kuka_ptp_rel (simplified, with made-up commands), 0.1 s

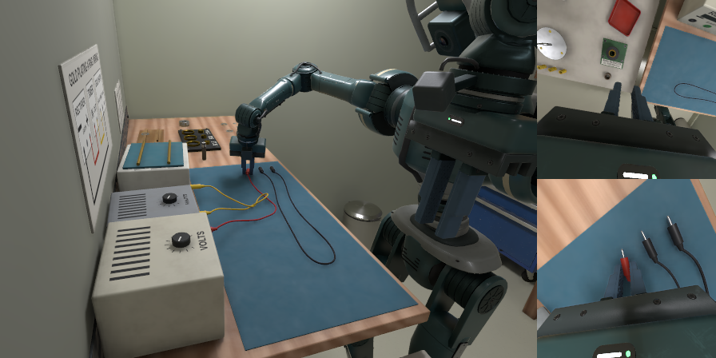R joints 108 70 -123 106 -98 87 -31, 397 -424 15, -10 -27 -96, -93 37 -1, 13. L joints 138 63 -112 101 -69 103 -143, 417 339 274, 9 0 -100, 0 -100 0, 20. Torso joints 487. Base. Camera 702 568 453, -33 -85 -41, -94 34 5

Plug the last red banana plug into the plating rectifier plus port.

R: GRIP(0.0)
